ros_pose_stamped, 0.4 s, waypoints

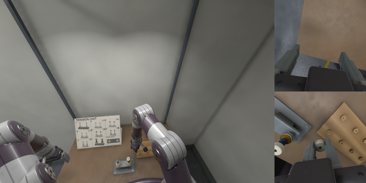R 384 -96 135, 0 0 -100, 70 -71 1, 25. L 380 429 237, 0 0 -100, 0 -100 0, 94. Base. Camera 30 -18 959, 81 -19 -56, -23 -97 0
right_pose: {position: {x: 0.3836, y: -0.0965, z: 0.1355}, orientation: {x: 0.926, y: 0.378, z: 0.000, w: 0.003}}
right_gripper: {position: 0.0248}
left_pose: {position: {x: 0.3802, y: 0.4289, z: 0.2373}, orientation: {x: 1.000, y: 0.000, z: -0.001, w: 0.001}}
left_gripper: {position: 0.0940}
base: {forward: 0.0000, left: 0.0000, turn_left: 0.000}

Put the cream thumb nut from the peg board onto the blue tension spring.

right_pose: {position: {x: 0.3679, y: -0.0313, z: 0.1755}, orientation: {x: 0.661, y: 0.750, z: -0.003, w: -0.001}}
right_gripper: {position: 0.0194}
left_pose: {position: {x: 0.3801, y: 0.4286, z: 0.2376}, orientation: {x: 1.000, y: 0.000, z: -0.001, w: 0.000}}
base: {forward: -0.0001, left: 0.0000, turn_left: 0.000}
